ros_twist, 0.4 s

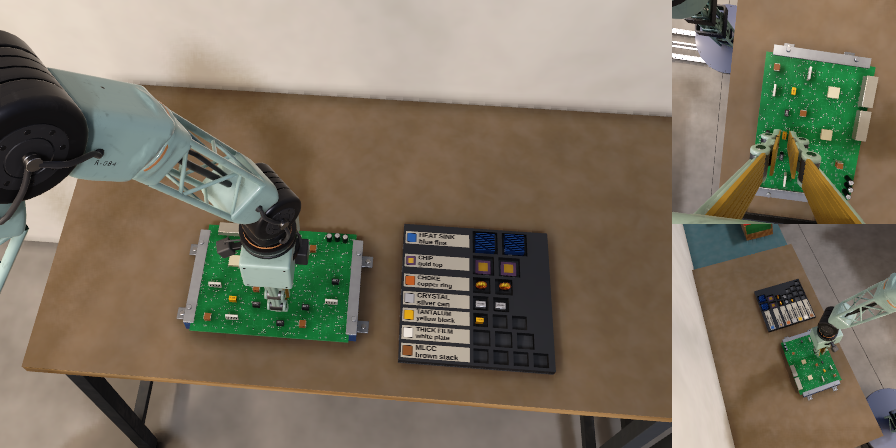R 482 -483 943, 0 0 -100, 100 -1 0, 16. Base. Camera -82 -637 2223, 49 4 -87, 7 -100 -1

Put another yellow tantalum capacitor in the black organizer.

twist: {linear: {x: 0.004, y: -0.001, z: -0.046}, angular: {x: 0.00, y: 0.00, z: 0.00}}
gripper: {position: 0.016}
cmd_vel: {linear: {x: 0.000, y: 0.000}, angular: {z: 0.000}}
